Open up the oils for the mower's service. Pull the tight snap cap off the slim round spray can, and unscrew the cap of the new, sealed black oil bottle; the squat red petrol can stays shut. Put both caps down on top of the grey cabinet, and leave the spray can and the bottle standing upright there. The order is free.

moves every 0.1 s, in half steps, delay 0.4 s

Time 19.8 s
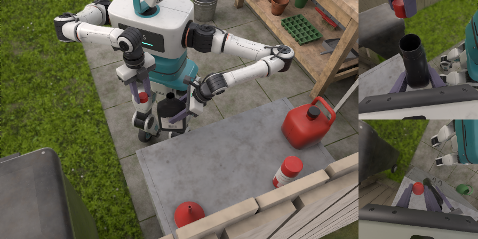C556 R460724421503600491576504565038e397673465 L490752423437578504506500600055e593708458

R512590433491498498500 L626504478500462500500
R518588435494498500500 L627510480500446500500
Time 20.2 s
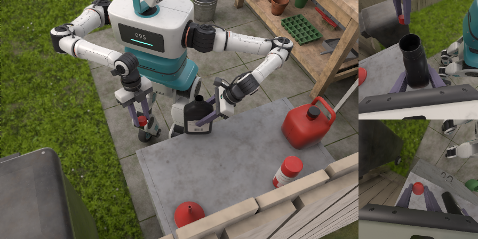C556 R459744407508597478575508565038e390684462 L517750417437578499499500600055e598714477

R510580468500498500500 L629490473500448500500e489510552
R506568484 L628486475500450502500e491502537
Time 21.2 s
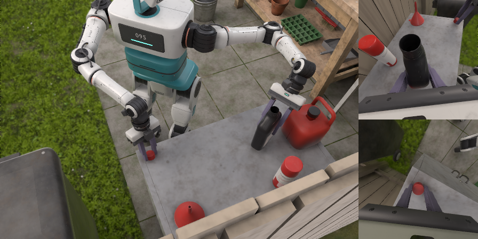C556 R464778390509597476574510567038e402706457 L585754404461578451421499561055e595720508

hold
R500502500500500500522 L500504500501498498540
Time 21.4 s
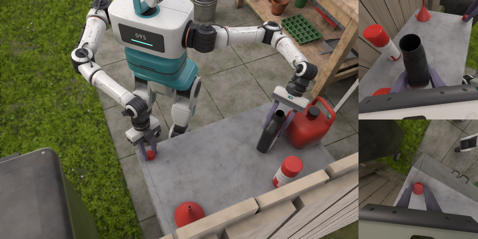C556 R464778390509597476574510567038e402706457 L587757404463578450419499559055e595720509

L500504500501498498540
L500504500502500500540
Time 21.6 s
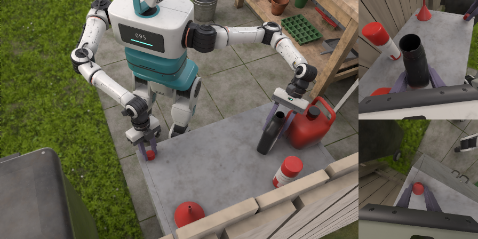C556 R464778390509597476574510567038e402706457 L587758404463578449419500559055e594721509

L500504500502502500540
L500502500502500500540
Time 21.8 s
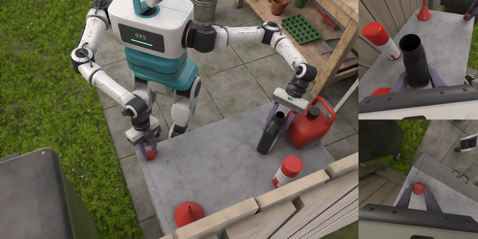C556 R464778390509597476574510567038e402706457 L587758404463578449419500559055e594721509

L500500500500500500531
hold
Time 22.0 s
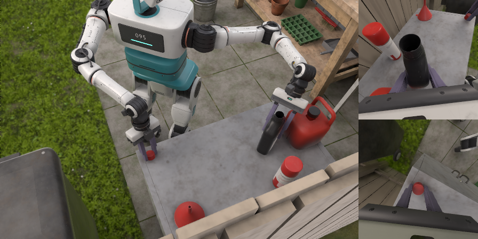C556 R464778390509597476574510567038e403706457 L587758404464578448418500558055e594721510

hold
R500500500
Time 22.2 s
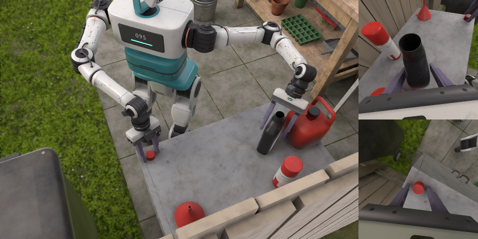C556 R464779390509597476574510567060e402706457 L587759403463578449419500558095e594721509

hold
hold
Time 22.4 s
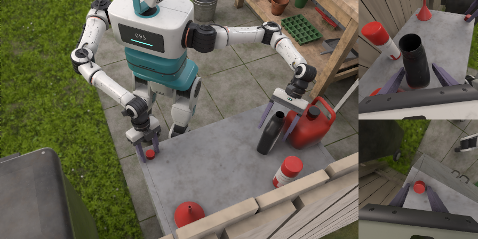C556 R464779390509597476574510567060e402706457 L587759404463578449419500558101e594721509

hold
R497476513499510496500 L503482505
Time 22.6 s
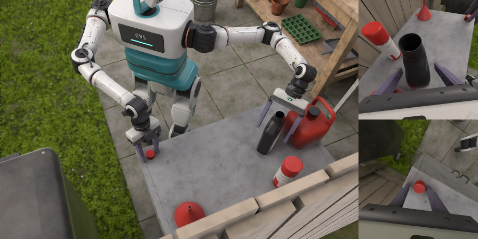C556 R464779390509597476574510567060e402706457 L587759404463578449419500558109e594721509

R498452523499522490500 L506462509
R504436517498540478500 L507446513502496500500
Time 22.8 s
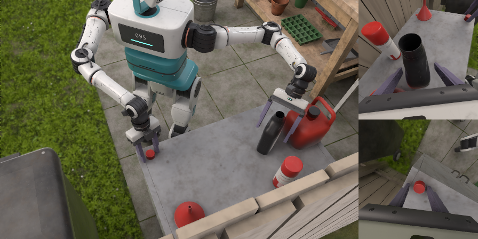C556 R464779390509597476574510567060e402706457 L587759404463578449419500558109e594721509

R514432507500556467500 L509438510502494500500e502482501
R522432496504564460500 L505428505501490498500e503482497
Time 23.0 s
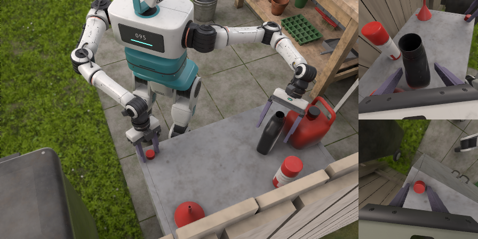C556 R464777391509596475576509564060e401705457 L587757404463578449419500558109e594721510

R527436491509568454500 L501420498501484498500e506476490
R529442491517566452500 L491422482502474500500e507468488
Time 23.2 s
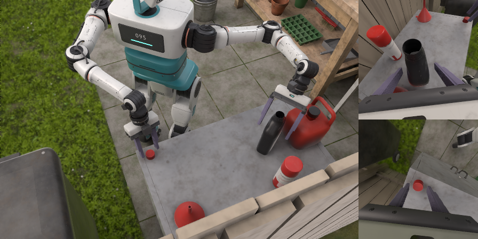C556 R463772393512596474582506557060e398703457 L588753405463578449419500558109e594720510

R533446492521564451500 L482432463504462499500e509460479
R534450495524564450500 L472450447506456499500e511456464
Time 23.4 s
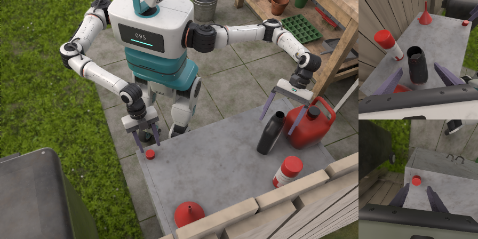C556 R465764393518594470593494537060e394700458 L589746406465578448417500556109e595718510

R535450501526562450540 L465468437506452499500e511456448
R537452509531560451500 L462486433504448499500e510462433
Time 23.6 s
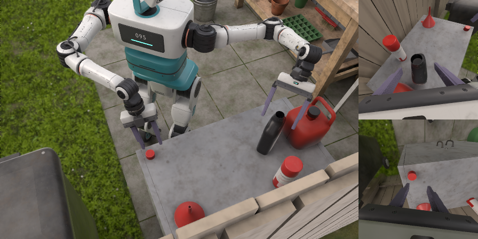C556 R468757392527591468596476511060e391699459 L589737405470579446413500549109e595715509

R540452512537558451500 L464496431504448499500e507464424
R541452516541554452500 L474500430502448501500e502468411
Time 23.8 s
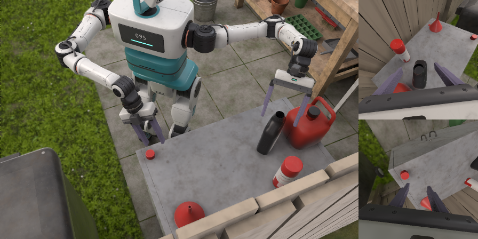C556 R473750391538587468587455479060e389699460 L585729399482581444405500531109e597708504

R542452520543552452500 L484504430500448502500e497488400
R543452524546552453500 L503504433500448500500
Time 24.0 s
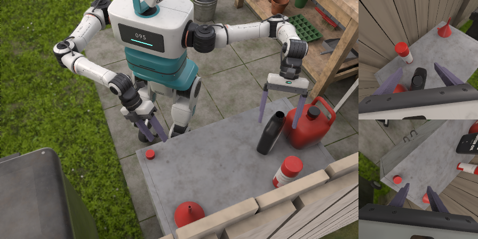C556 R476746392544584468574446461060e388700460 L582727393490582443401500517109e598705501

R544454526548550455500 L521506439498450500500
R542456528551546456500e492502502 L536510447498456499500
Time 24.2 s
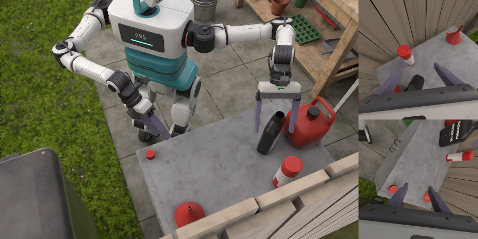C556 R480741393553579469553441439079e387700460 L579727386502583444400501497109e599701492

R540458529551540458500e494500501 L545510457498462499500
R536464526544534464500e494504501 L543508468496470499500
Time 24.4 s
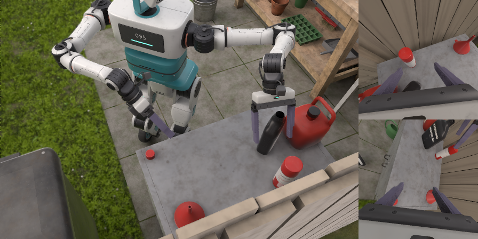C556 R485735396561574471529446421100e386701460 L577727378512583446402500478109e598700481

R530470521538526472500 L540508477497480497500
R523478519528518480500 L531506486497486497500
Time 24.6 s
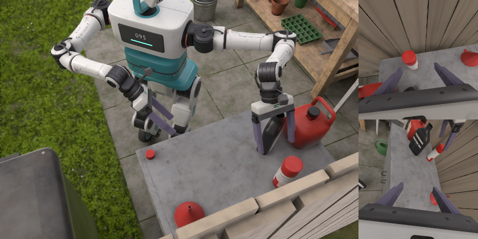C556 R490730399567569472504459409100e386702460 L581728372522583449408500460109e597700471

R516486512519512487500 L522504490498492499500
R508492506511506493500 L511502495
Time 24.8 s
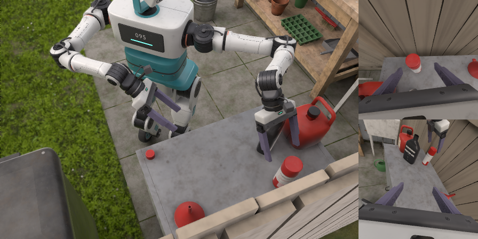C556 R494726402573563474486478404100e385701461 L586729367529582452414500448109e595701464

R502498501503502497500 L502500500500498500500
R500500500
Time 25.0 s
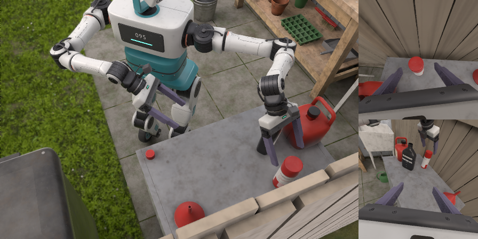C556 R497723404577559476475492403100e385702461 L590730365533582453418500443109e595702462

L500500500
L502504500
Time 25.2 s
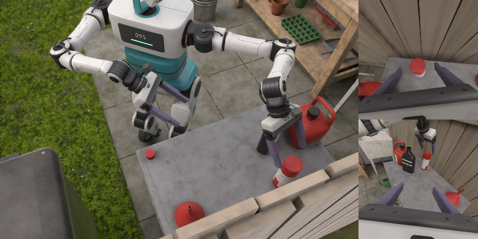C556 R499722405578557476471499404100e385702461 L592731364535581453420500441109e594702461

L508528498
L511556493
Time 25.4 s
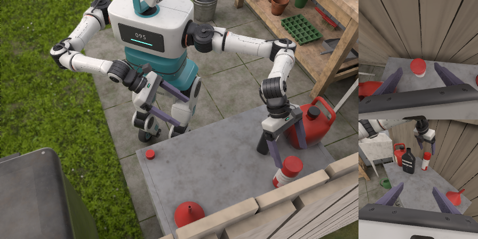C556 R499721405579557476471500404100e385702461 L592731364535581453420500440109e594702461

L513582488
L516598481
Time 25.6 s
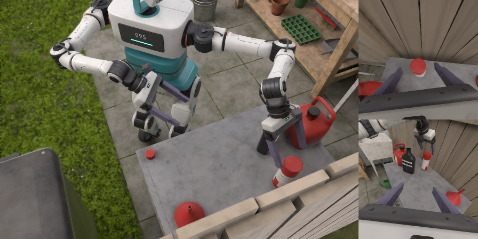C556 R499721405579557476471500404100e385702461 L592731364535581453420500440109e594702461

L515600480
L514592482500500500481
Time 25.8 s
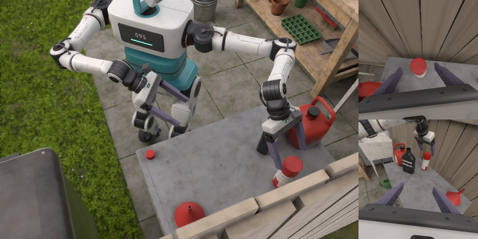C556 R499721405579557476471500404100e385702461 L593737363535581454420500440109e595701463

L509574487
L506552490
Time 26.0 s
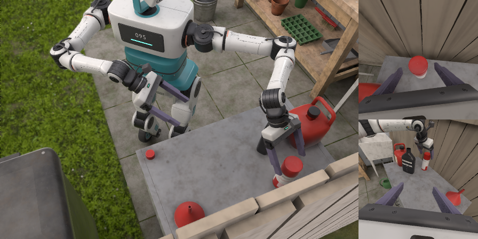C556 R499721405579557476471500404100e385702461 L594745362535581454420500440109e595701463

L503528495
L502508500
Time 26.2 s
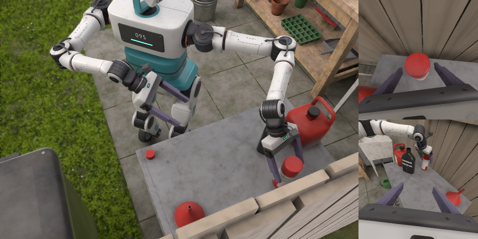C556 R499721405579557476471500404100e385702461 L596755360535581454420500440109e595701463

hold
L500498500500502500460
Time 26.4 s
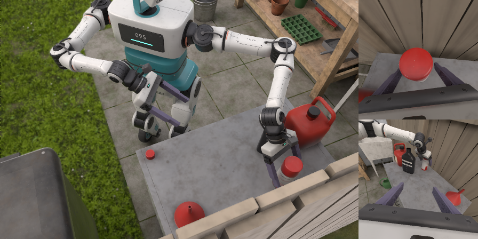C556 R499721405579557476471500404100e385702461 L597763358535581454420500440109e595702462

L500500500500502500460
L500500500500500500460
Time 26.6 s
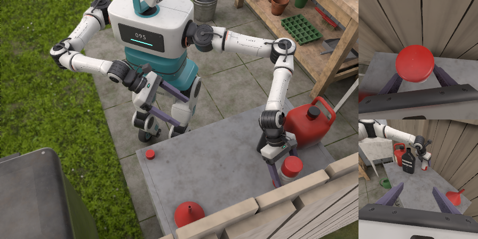C556 R499721405579557476471500404100e385702461 L597765358535581454420500440090e594702461

L500500500500500500490
L500500500500500500490
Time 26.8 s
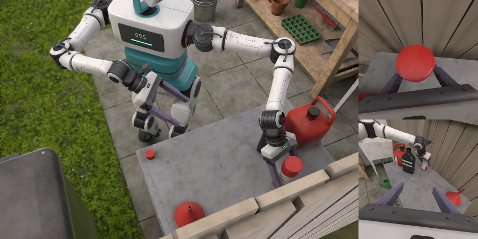C556 R499721405579557476471500404100e385702461 L597765358535581454420500440080e594702461

L500500500500500500490
hold
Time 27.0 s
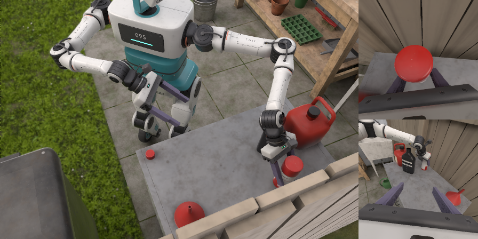C556 R499721405579557476471500404100e385702461 L597765358535581453420500440065e594702461

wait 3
L492474500500506500500
L477448498500516500500
L448444497498534500500e508500523
L417458499498554500500e506494523
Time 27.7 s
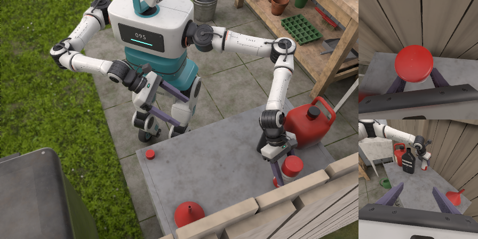C556 R499721405579557476471500404100e385702461 L597765358535581453420500440065e594702461

L402478503500566500500e506492525
L392494507500570500500
